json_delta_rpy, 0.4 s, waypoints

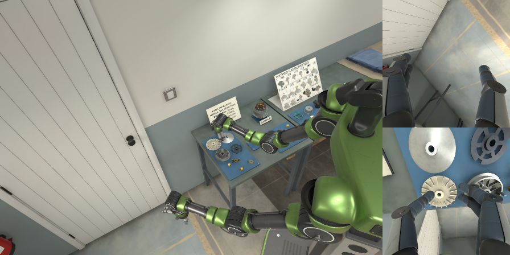R 695 -407 909, -3 1 -100, -79 61 3, 46, tips 0 -32 146, 12 31 147, -12 31 147. L 727 220 878, 48 0 -88, -88 0 -48, 126, tips 0 75 145, 12 -74 147, -12 -74 147. Base. Camera 211 614 2184, 40 -58 -71, -89 -43 -15

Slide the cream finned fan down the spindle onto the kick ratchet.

{"right": {"position": {"x": 40.8, "y": 15.3, "z": -26.7}, "rotation": {"roll": -0.2, "pitch": -0.5, "yaw": 9.7}, "thumb": {"thumb_x": 0.0, "thumb_y": 0.8, "thumb_z": -0.7}, "index": {"index_x": 0.0, "index_y": 0.3, "index_z": 0.0}, "middle": {"middle_x": 0.0, "middle_y": -0.1, "middle_z": 0.0}}, "left": {"position": {"x": -0.2, "y": -0.2, "z": 0.3}, "rotation": {"roll": 0.0, "pitch": -0.1, "yaw": 0.0}}}
